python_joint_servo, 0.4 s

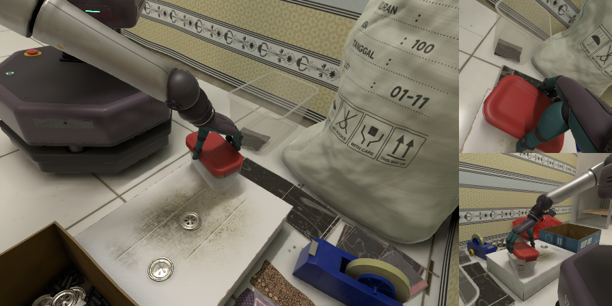R joints 3 96 60 92 -62 30 -53, 318 381 189, -3 1 -100, -50 87 2, 94, tips 15 -11 123, 21 97 125, 4 98 125, -12 98 121, -27 92 108. Torso joints 191. Camera 883 291 641, -76 18 -63, 13 98 12
arm.servo_j([0.045, 1.680, 1.043, 1.598, -1.089, 0.530, -0.925])
arm.gripper.move(0.094)
arm.move_thumb(0.015, -0.011, 0.123)
arm.move_index(0.021, 0.097, 0.125)
arm.move_middle(0.004, 0.098, 0.125)
arm.move_ring(-0.012, 0.098, 0.121)
arm.move_little(-0.027, 0.092, 0.108)
torso.move(0.191)

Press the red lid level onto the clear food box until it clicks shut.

arm.servo_j([0.026, 1.718, 1.034, 1.560, -1.097, 0.518, -0.943])
arm.gripper.move(0.079)
arm.move_thumb(0.015, 0.021, 0.127)
arm.move_index(0.021, 0.078, 0.126)
arm.move_middle(0.004, 0.087, 0.125)
arm.move_ring(-0.012, 0.094, 0.122)
